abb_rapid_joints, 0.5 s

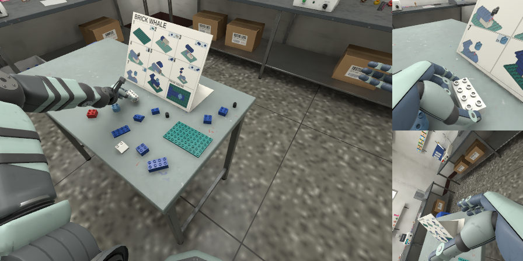R joints 145 73 48 105 7 -25 41, 539 -217 1145, 13 98 17, 91 -4 -42, 81, tips 13 -10 103, 18 89 104, 3 90 105, -11 90 102. L joints 131 47 1 83 1 12 24, 630 496 836, 61 -35 -71, -48 -87 2, 40, tips 13 -4 104, 13 -76 105, 5 -37 56, -9 -34 50. Torso joints 601. Base. Camera 128 26 1331, 62 21 -76, 32 -95 0
T_ROB_R: MoveAbsJ [145.2,72.9,47.7,104.8,7.4,-25.2,40.9], vmax, fine, tool0;
T_ROB_R: g_MoveTo 80.6;
T_ROB_R: Set_thumb [12.5,-10.3,103.3];
T_ROB_R: Set_index [17.8,89.0,104.3];
T_ROB_R: Set_middle [3.3,89.6,105.3];
T_ROB_R: Set_ring [-10.6,89.9,102.2];
T_ROB_L: MoveAbsJ [130.9,47.2,0.6,82.8,0.9,12.0,24.3], vmax, fine, tool0;
T_ROB_L: g_MoveTo 40.1;
T_ROB_L: Set_thumb [12.8,-3.6,104.3];
T_ROB_L: Set_index [12.5,-75.6,105.4];
T_ROB_L: Set_middle [5.0,-37.0,55.7];
T_ROB_L: Set_ring [-8.6,-34.0,50.4];
Set_torso [601.3];
Set_base [0.0,0.0,0.0];

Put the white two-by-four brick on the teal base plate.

T_ROB_L: MoveAbsJ [141.9,39.6,5.3,111.4,21.5,31.8,42.9], vmax, fine, tool0;
T_ROB_L: g_MoveTo 25.2;
T_ROB_L: Set_thumb [12.2,-10.6,104.3];
T_ROB_L: Set_index [12.8,-68.2,105.9];
T_ROB_L: Set_middle [5.0,-37.0,55.5];
T_ROB_L: Set_ring [-8.6,-34.7,49.7];
Set_base [0.1,-0.2,0.0];
